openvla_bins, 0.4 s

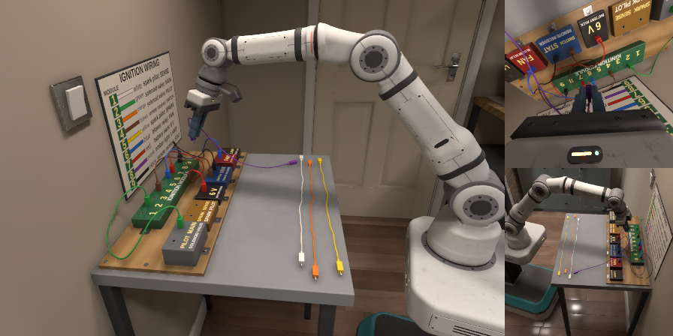R -162 -99 900, -34 85 39, -37 26 -89, 11. Base. Camera 1350, -4 -89 -46

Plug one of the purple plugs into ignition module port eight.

96 138 184 166 81 140 0 128 128 128
